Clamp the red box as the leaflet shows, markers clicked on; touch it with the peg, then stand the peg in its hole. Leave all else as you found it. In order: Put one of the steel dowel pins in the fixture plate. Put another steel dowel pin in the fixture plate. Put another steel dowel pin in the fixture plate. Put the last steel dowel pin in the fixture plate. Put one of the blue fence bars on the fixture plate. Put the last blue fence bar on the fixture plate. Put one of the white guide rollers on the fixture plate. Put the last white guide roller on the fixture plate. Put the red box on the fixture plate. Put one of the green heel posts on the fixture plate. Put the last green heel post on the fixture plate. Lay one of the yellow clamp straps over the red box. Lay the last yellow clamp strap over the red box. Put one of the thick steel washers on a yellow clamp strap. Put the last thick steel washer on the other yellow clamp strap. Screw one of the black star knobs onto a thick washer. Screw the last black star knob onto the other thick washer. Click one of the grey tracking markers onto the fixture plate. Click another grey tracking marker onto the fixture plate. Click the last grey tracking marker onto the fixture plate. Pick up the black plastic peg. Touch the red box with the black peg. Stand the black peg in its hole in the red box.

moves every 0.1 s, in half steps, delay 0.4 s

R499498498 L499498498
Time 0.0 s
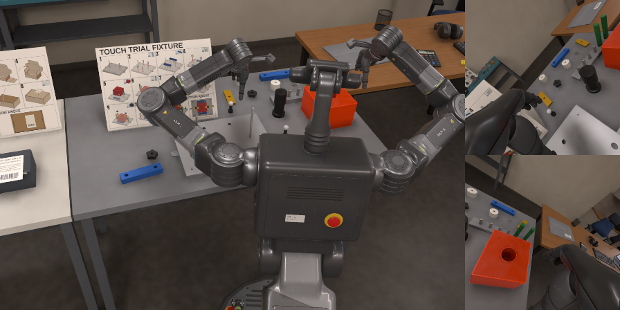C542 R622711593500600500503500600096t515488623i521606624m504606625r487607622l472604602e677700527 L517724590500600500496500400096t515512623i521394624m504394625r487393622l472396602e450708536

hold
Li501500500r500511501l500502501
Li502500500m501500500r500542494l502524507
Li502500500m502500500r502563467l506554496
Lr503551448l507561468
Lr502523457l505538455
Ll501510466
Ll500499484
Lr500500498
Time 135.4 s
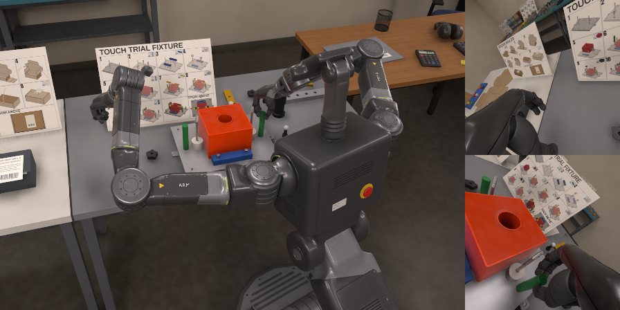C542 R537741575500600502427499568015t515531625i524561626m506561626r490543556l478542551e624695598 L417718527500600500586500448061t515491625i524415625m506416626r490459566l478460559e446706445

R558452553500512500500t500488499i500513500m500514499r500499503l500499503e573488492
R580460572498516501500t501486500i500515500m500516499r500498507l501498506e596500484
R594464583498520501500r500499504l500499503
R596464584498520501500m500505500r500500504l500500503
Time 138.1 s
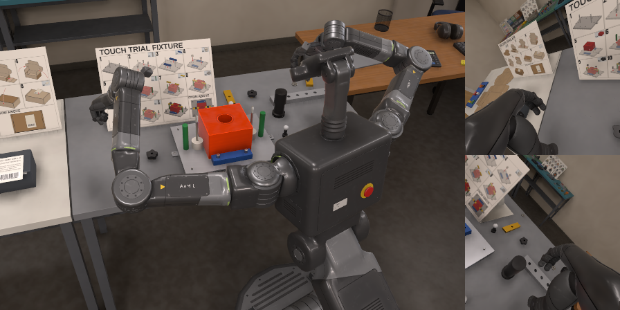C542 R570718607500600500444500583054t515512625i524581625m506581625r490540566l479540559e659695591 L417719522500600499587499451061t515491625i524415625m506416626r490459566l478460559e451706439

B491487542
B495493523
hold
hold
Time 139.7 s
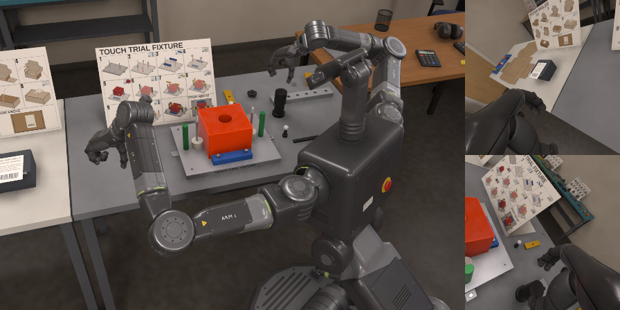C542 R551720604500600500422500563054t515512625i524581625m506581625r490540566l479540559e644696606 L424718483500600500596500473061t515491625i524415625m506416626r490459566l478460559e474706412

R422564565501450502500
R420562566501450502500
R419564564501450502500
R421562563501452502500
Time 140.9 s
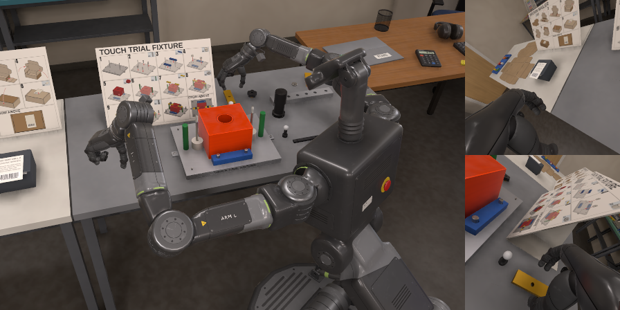C542 R510754638500600500402500480054t515512625i524581625m506581625r490540566l479540559e600713606 L424718483500600500596500473061t515491625i524415625m506416626r490459566l478460559e474706412

hold
R504508500t500501500i500499500m500499500
R504522500t500505500i500495500m500495500
R504530500500502500500m500495500
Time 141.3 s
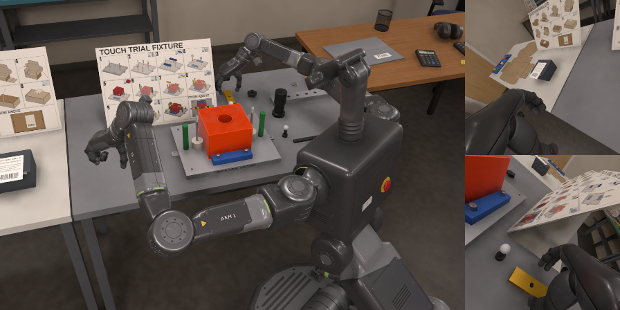C542 R507760639500600500403500475054t515512625i524581625m506581625r490540566l479540559e592716603 L424718483500600500596500473061t515491625i524415625m506416626r490459566l478460559e474706412

R504530500t500505500i500495500m500495500e499508498
R504522500t500505500i500495500m500495500
R504514500i500495500m500495500
R502506499t499505500i500495500m500495500
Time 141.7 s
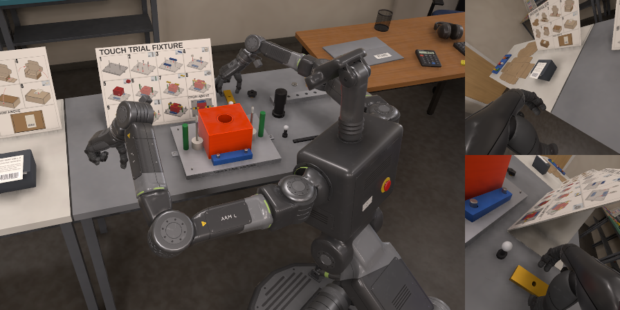C542 R507764639500600500403500476046t515516625i524577625m506577625r490540566l479540559e593718603 L424718483500600500596500473061t515491625i524415625m506416626r490459566l478460559e474706412

Rt499505500i500495500m500495500
R502498499t500506500i500495500m500495500
Rt500506500i500495500m500495500
Rt500506499i500495500m500495500
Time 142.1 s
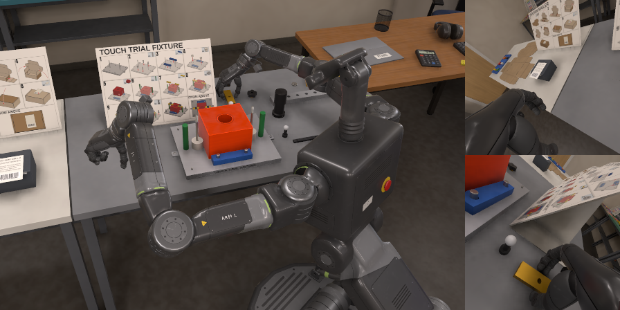C542 R508767639500600500403500476036t515521625i524571625m506571625r490540566l479540559e593718603 L424718483500600500596500473061t515491625i524415625m506416626r490459566l478460559e474706412

Ri500498499m500498499
Rt501510497i499496498m500496498r500501498l500500499
Rt501515496i499494498m500494497r500500497l500500497
Rt501517495i499493498r500500497
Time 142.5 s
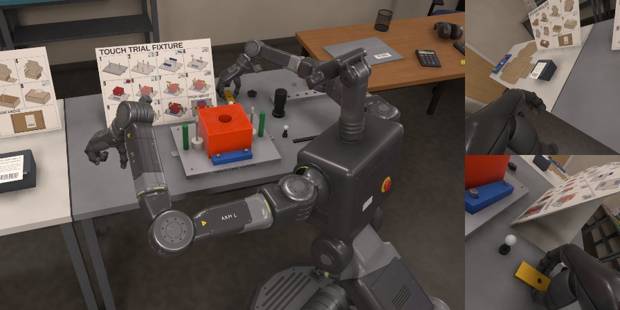C542 R508767639500600500403500476027t515525625i524566625m506566626r490540566l479540559e593718603 L424718483500600500596500473061t515491625i524415625m506416626r490459566l478460559e474706412

Rt501516496m499493497r500500497
Rt501515496r500500497l501501498
R502482499r500500497l501501498
R502458499500502500500
R502422499500510500500m500493498r500501497l500500498
R504396498500524500500
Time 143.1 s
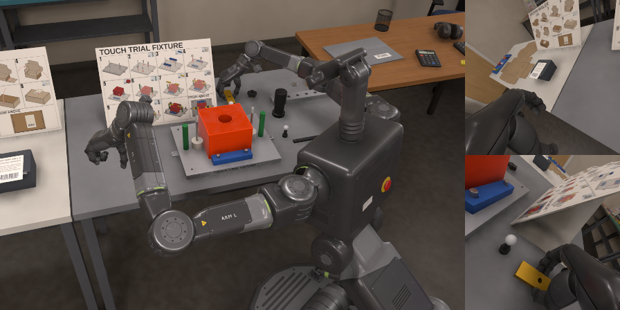C542 R508767639500600500403500476025t515526624i524566625m506566625r490540562l479540556e593718603 L424718483500600500596500473061t515491625i524415625m506416626r490459566l478460559e474706412

R503376497500536500500
R502370495500544500500r500501498l500501498e525432507
R496376482500548500500e522428501
R489386461500554500500e523428497
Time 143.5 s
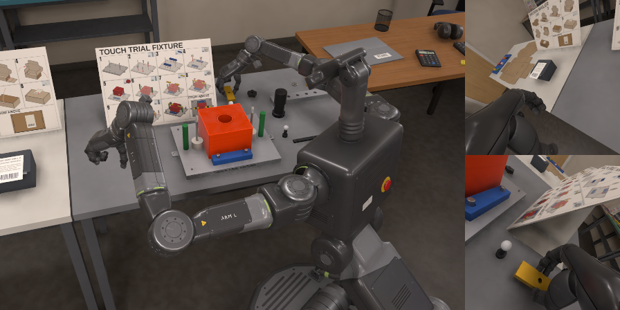C542 R507761640500600500402500479025t515526624i524566625m506566625r490540559l479541554e594715604 L424718483500600500596500473061t515491625i524415625m506416626r490459566l478460559e474706412

R479412433500554500500r499501499
R470438406500554500500
R463464387500552500500
R463482381500548500500
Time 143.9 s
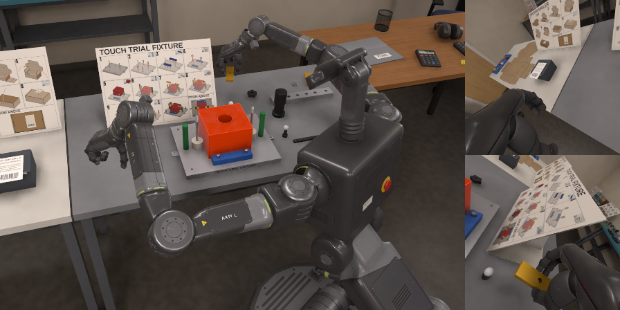C542 R507736638500600500400500507025t515526624i524566625m506567625r490541557l478541552e600702605 L424718483500600500596500473061t515491625i524415625m506416626r490459566l478460559e474706412

R462492379498546501500e454458470
R462494379498546501500e443456460
R463494381500546500500
R462494379500546500500
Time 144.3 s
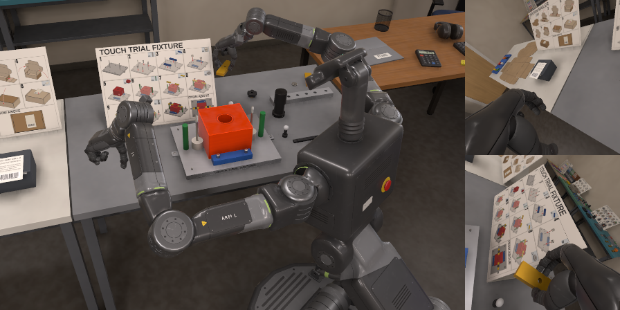C542 R500722619501600501411500546025t515526624i524566625m506567625r490542556l478542551e598689602 L424718483500600500596500473061t515491625i524415625m506416626r490459566l478460559e474706412

R462494379500546500500
R462494379498544501500e409474418
R462494379498544501500e411478406
R462494379500544500500e406494395
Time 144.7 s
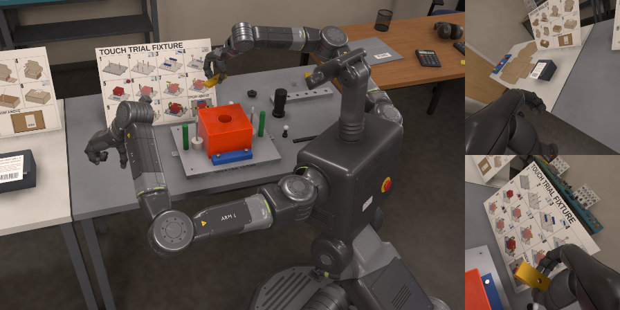C542 R492722595500600501430500571025t515526624i524566625m506567625r490542556l478542551e585681593 L424718483500600500596500473061t515491625i524415625m506416626r490459566l478460559e474706412

R470504397500538500500e419516411
R481522432500526500500e440528439
R492528466500514500500
R500516489
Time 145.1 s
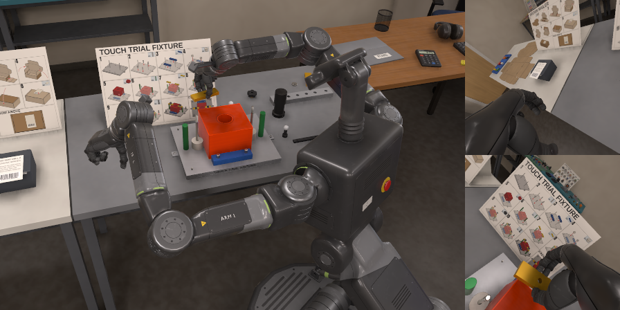C542 R484721570500600500455500589025t515526624i524566625m506567625r490542556l478542551e567677575 L424718483500600500596500473061t515491625i524415625m506416626r490459566l478460559e474706412

hold
hold
hold
R502498499
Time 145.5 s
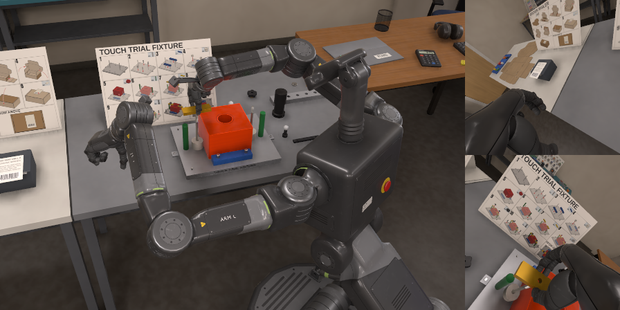C542 R479725558501600500470500595025t515526624i524566625m506567625r490542556l478542551e559681568 L424718483500600500596500473061t515491625i524415625m506416626r490459566l478460559e474706412

R504500498501502502500
R503502497
hold
R504502498
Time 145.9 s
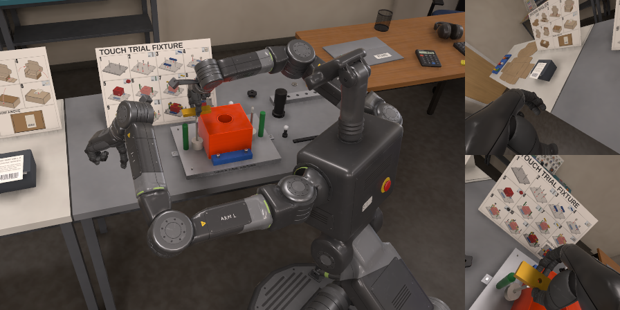C542 R479725558500600500470500595025t515526624i524566625m506567625r490542556l478542551e559681567 L424718483500600500596500473061t515491625i524415625m506416626r490459566l478460559e474706412

R504504500
R504508500
R504510500
R504510498
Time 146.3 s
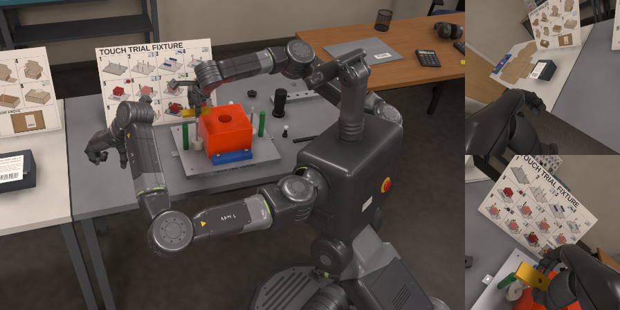C542 R479726557500600501471499596025t515526624i524566625m506567625r490542556l478542551e559682567 L424718483500600500596500473061t515491625i524415625m506416626r490459566l478460559e474706412

R502510499
R503508501
R503508501
R503508501
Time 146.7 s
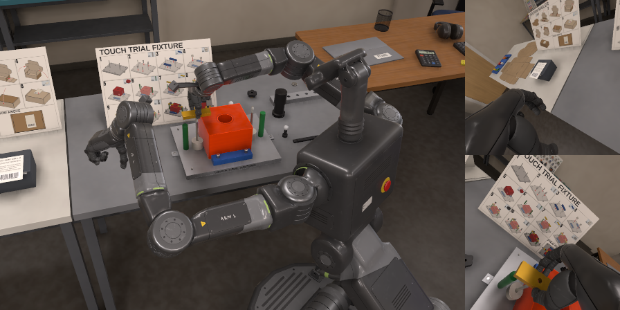C542 R479728557500600501471499596025t515526624i524566625m506567625r490542556l478542551e559683568 L424718483500600500596500473061t515491625i524415625m506416626r490459566l478460559e474706412

R504510500
R504510500
R503510501
R503510501
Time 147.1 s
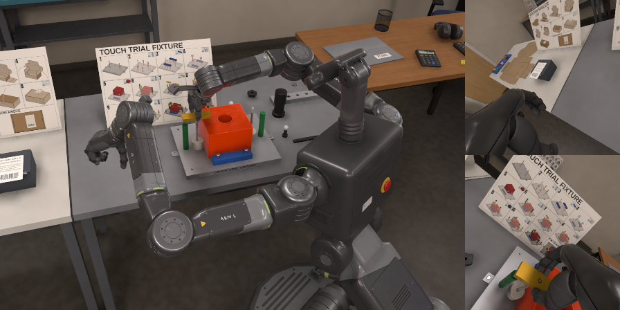C542 R479730557500600501471499596025t515526624i524566625m506567625r490542556l478542551e558684568 L424718483500600500596500473061t515491625i524415625m506416626r490459566l478460559e474706412

R504510498
R504510500
R503508501t502514497m500492497r500501500
R503508501
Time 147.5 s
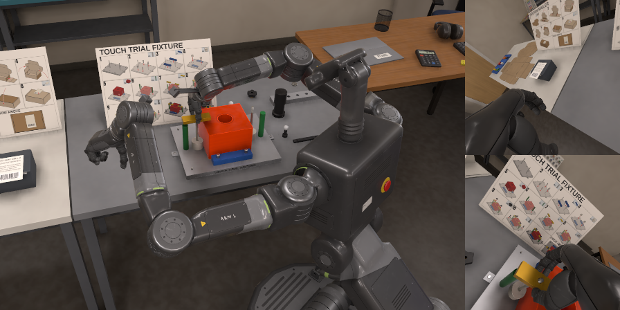C542 R479733557500600500471499596025t515526624i524566625m506567625r490542556l478542551e558685569 L424718483500600500596500473061t515491625i524415625m506416626r490459566l478460559e474706412

hold
hold
hold
Rt501510498i499495499m499495498
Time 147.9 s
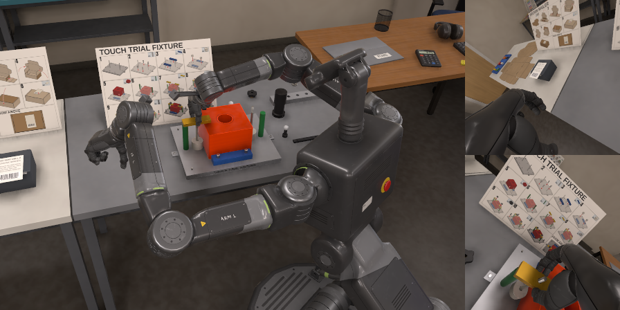C542 R479735557500600501471499596025t515526624i524566625m507566625r490543556l478542551e558687569 L424718483500600500596500473061t515491625i524415625m506416626r490459566l478460559e474706412

Rt500503500i500499500m500498500
Rt500499500i500501500m500501500
R504492500t500499500i500501500m500502500
R504472500t500498500i500502500m500502500
R505448502t500498500i500503500m500502500e505472491
R519436518500496500500t500494500i500506500m500506500r500499502l500499501e518464505
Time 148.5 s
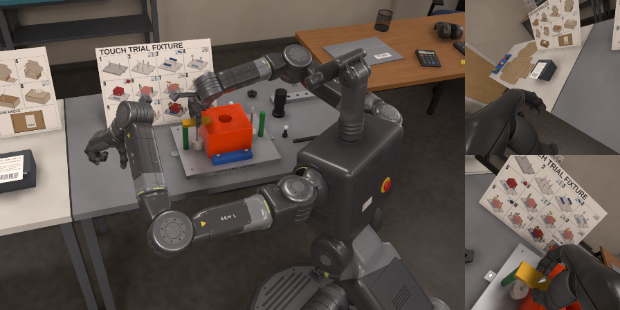C542 R479736557500600501471499596027t515525625i524567625m507567626r490543556l478542551e558687569 L424718483500600500596500473061t515491625i524415625m506416626r490459566l478460559e474706412

R538440538500490500500t500490500i500511500m500511500r500497503e537466534
R565472568500482500500t500491500i500510500m500510500r500498506l500498505e569480577
R583496588500476500500r500500504
R596514600500472500500r500500503
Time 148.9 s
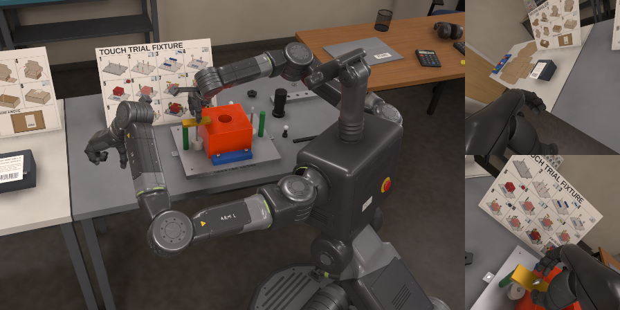C542 R480730557500600500471499596032t515523625i524570625m507569625r490543556l478542551e559684569 L424718483500600500596500473061t515491625i524415625m506416626r490459566l478460559e474706412

R598514599500472500500m500501500r500500502l501500502
R598516599500472500500r500500502e625520585
R595514596499474498500r500500502l501500502
R594516599499472498500r500500502
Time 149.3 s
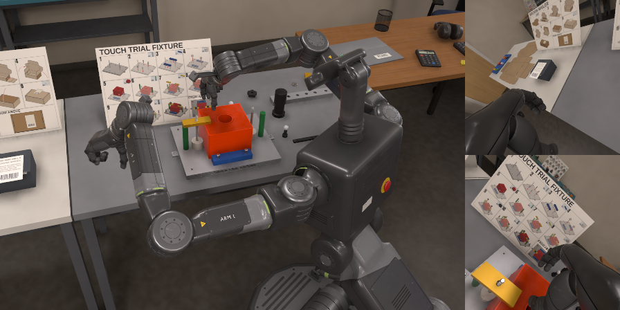C542 R495726574500600501456499590052t515513625i524580625m507580626r490541562l478539556e577681588 L424718484500600500596500472061t515491625i524415625m506416626r490459566l478460559e474706412

R595516600500472500500r500500502l500500502
R597516601498472501500e634540535
R596514598498474501500e629536520
R596514600500472500500
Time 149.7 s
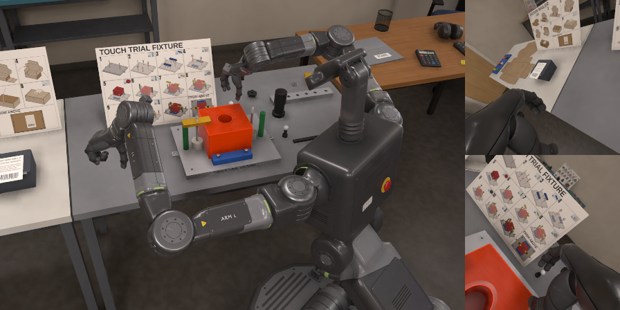C542 R514729593500600501440499580053t515513625i524581625m507581626r490541565l479539558e603686603 L424718483500600500596500473061t515491625i524415625m506416626r490459566l478460559e474706412

R596516598500472500500r500499500
R596516600500472500500
R594516599500474500500
R594514599500474500500
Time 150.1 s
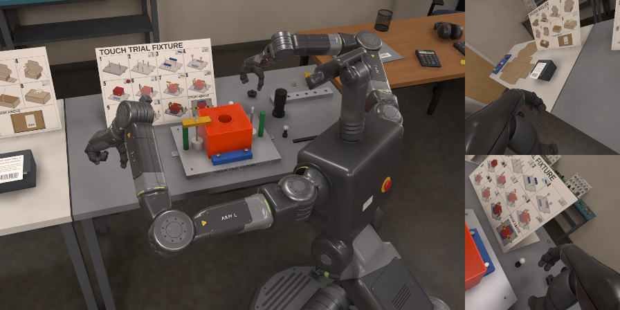C542 R530732611499600500427499569053t515513625i524581625m507581626r490541566l479539559e624692607 L424718483500600500596500472061t515491625i524415625m506416626r490459566l478460559e474706412

R595516600500472500500e561520484
R593516597502472499500
R594514599502472499500
R595516596502472499500
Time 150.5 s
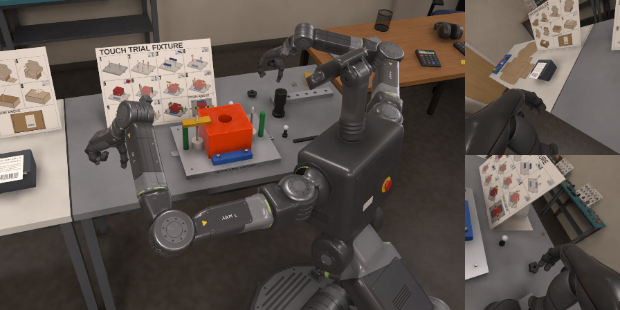C542 R552736633499600499414500552053t515513625i524581625m507581626r490540566l479539559e649702605 L424718483500600500596500473061t515491625i524415625m506416626r490459566l478460559e474706412

R593514597500472500500
R594516599500472500500
R590520596502472499500
R581544585502472499500e451506517
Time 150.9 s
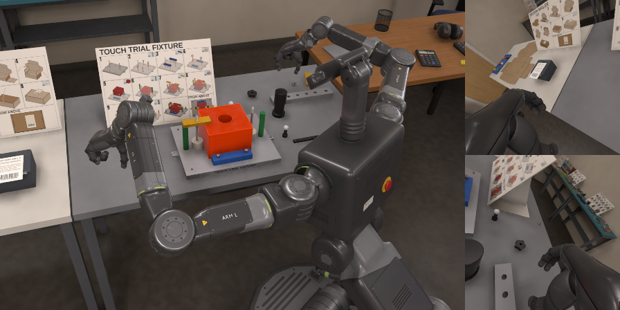C542 R570739653500600499406500534053t515513625i524581625m507581626r490540566l479539559e656705603 L424718484500600500596500473061t515491625i524415625m506416626r490459566l478460559e474706412

R570568570502472499500e436512524
R550580550502478499500e438520518
R528572529502486499500
R514546511
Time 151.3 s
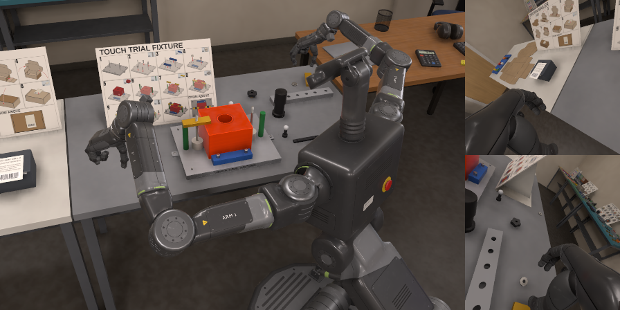C542 R588745671499600499401500516053t515513625i524581625m507581626r490540566l479539559e650707605 L424718484500600500596500473061t515491625i524415625m506416626r490459566l478460559e474706412

hold
hold
R501496497
hold
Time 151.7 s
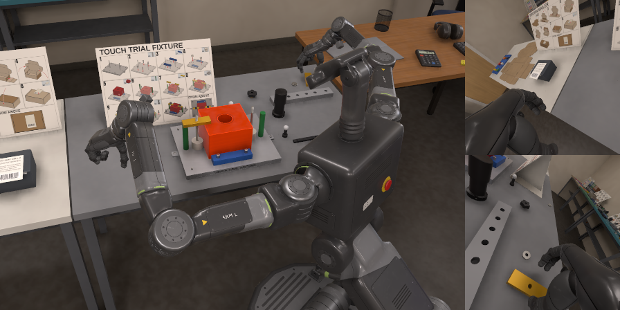C542 R595759679499600499400500505053t515513625i524581625m507581626r490540566l479539559e641711608 L424718484500600500596500473061t515491625i524415625m506416626r490459566l478460559e474706412

R499504498t500505500i500495500m500495500
R499516498502498499500
R499526498i500495500m500495500
R499530498t500505500i500495500m500495500
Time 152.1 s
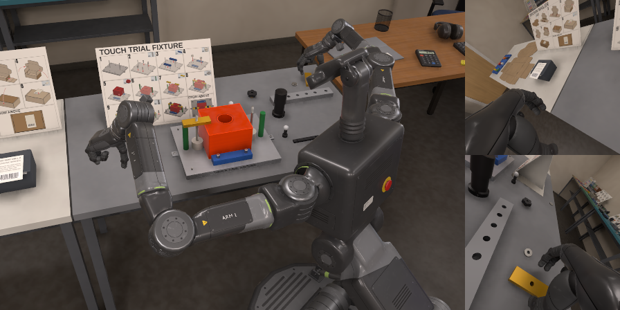C542 R595759679500600499400500505053t515513625i524581625m507581626r490540566l479539559e641711608 L424718484500600500596500473061t515491625i524415625m506416626r490459566l478460559e474706412

R499528498t500505500i500495500m500495500
R501520497t500505500i500495500m500495500
R501510497t500505500i500495500m500494500
Rt500506500i500495500m500495500
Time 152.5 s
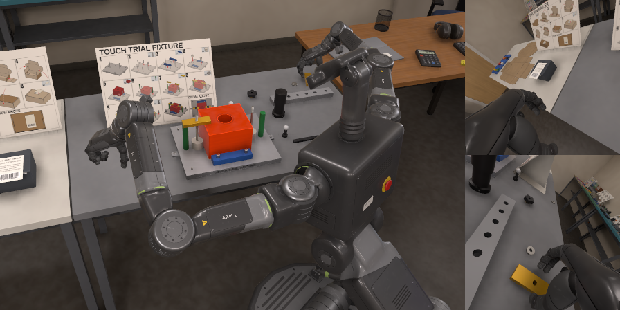C542 R595764679500600500400500504042t515518625i524574625m507575625r490540566l479539559e641713608 L424718484500600500596500473061t515491625i524415625m506416626r490459566l478460559e474706412

Rt500506500i500495500m500494500
R499500498t500507499i500495500m500494500
Rt500505499i500499500m500498499
Rt501511497i499498499m500497498r500501499l500500499
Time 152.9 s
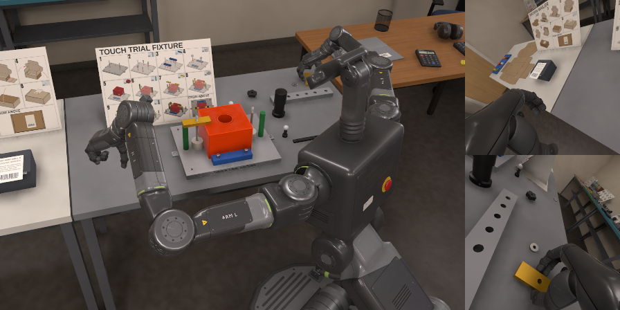C542 R595767679500600500400500504030t515523625i524568625m507567626r490540566l479539559e641715608 L424718484500600500596500473061t515491625i524415625m506416626r490459566l478460559e474706412

Rt501517495i499496498m499495497r500500497l501500497
Rt502518495i499494498m499493497
Rt501516496i499493498r500500497l501501497
Rr500500497l501500498
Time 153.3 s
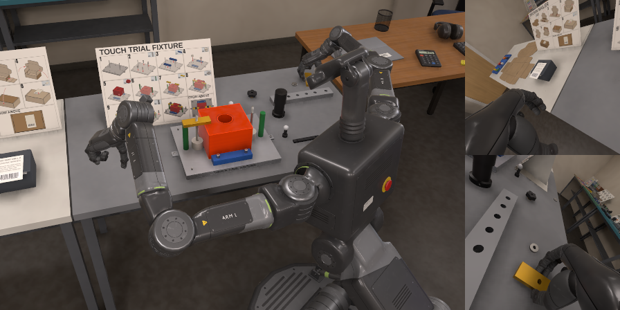C542 R595767679500600500400500504027t515524625i524566626m507566626r490540566l478539559e641715608 L424718484500600500596500473061t515491625i524415625m506416626r490459566l478460559e474706412

Rl500500498
R501496497r500500497l500500498
R498474495500502500500
R495448489500504500500r500501497l500501498
R483432471500510500500
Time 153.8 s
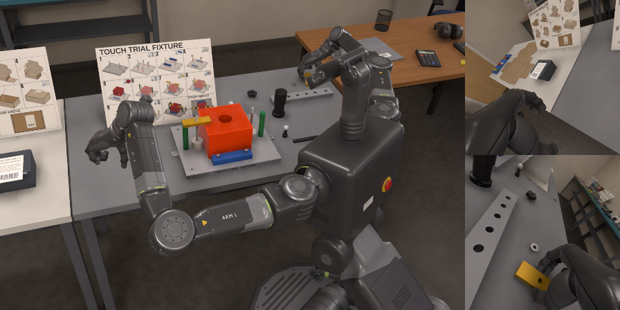C542 R595768679500600500400500504025t515526624i524567625m506566625r490540561l479540555e641715608 L424718484500600500596500473061t515491625i524415625m506416626r490459566l478460559e474706412

R470432448500518500500
R458434429500524500500t501515496r500501498l500501498
R451434419501530502500
R444434409501532502500e556480478
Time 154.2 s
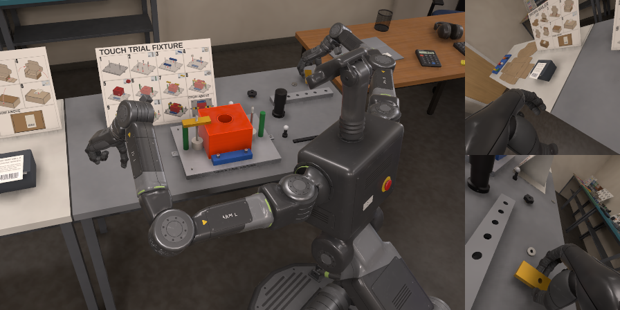C542 R593760676501600500400501507025t515526624i523567625m506566625r490541558l479540553e646712607 L424718484500600500596500473061t515491625i524415625m506416626r490459566l478460559e474706412

R439438400500534500500r499502499
R436446395498534501500
R434456394498536501500
R435462391498536501500
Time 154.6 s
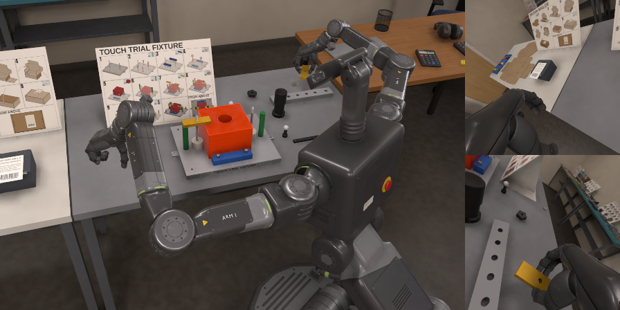C542 R584747662501600501403500526025t515526624i523567625m506566625r490541556l478541551e660708601 L424718484500600500596500473061t515491625i524415625m506416626r490459566l478460559e474706412

R433466392498534501500
R435470391498534501500e463476516
R433470392498534501500e448468521
R435470391500534500500
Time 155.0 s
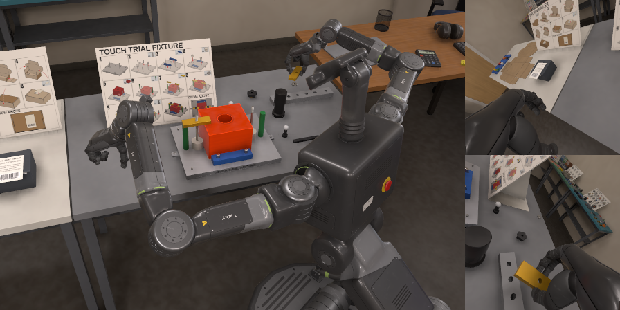C542 R571738641501600501413500549025t515526624i523567625m506566625r490543556l478542551e662706600 L424718484500600500596500473061t515491625i524415625m506416626r490459566l478460559e474706412

R435472393500534500500
R435470393498534501500
R435470391498536501500e383444512
R435472393498536501500e372440502
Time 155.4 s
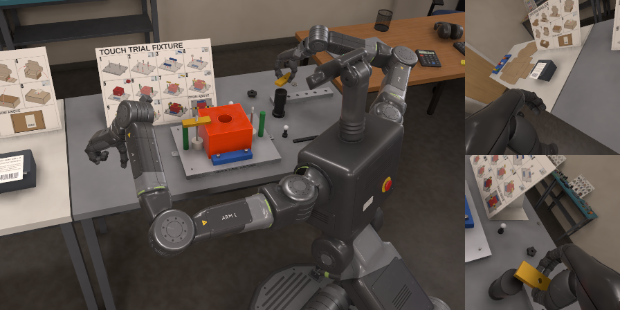C542 R557733619501600500426500568025t515526624i523567625m506566625r490543556l478542551e653701604 L424718484500600500596500473061t515491625i524415625m506416626r490459566l478460559e474706412

R433470392500534500500e360438490
R433472392499534498500e356440476
R435472393500534500500e362426454
R445482404498530501500e388418440
